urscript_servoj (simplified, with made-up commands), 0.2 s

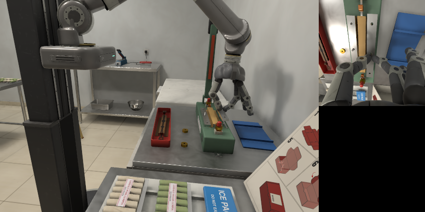R joints -19 53 -28 89 15 57 -36, 655 -4 119, -5 0 -100, 100 0 -5, 0, tips 0 -14 176, 30 99 175, 0 10 178, -30 99 175. Torso joints 944. Base. Camera 471 -794 366, -9 94 -32, 99 11 3
servoj([-0.3327, 0.9225, -0.4891, 1.5614, 0.2639, 0.9862, -0.6274])
rq_move(254)
set_thumb([0.000, -0.014, 0.176])
set_index([0.030, 0.099, 0.175])
set_middle([0.000, 0.010, 0.178])
set_ring([-0.030, 0.099, 0.175])
set_torso([0.944])
set_base([0.000, 0.000, 0.0000])

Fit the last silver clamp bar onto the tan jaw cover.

servoj([-0.3296, 0.9275, -0.4862, 1.5611, 0.2672, 0.9804, -0.6284])
rq_move(255)
set_thumb([0.000, 0.022, 0.153])
set_middle([0.000, -0.040, 0.139])
set_base([0.000, 0.000, 0.0001])
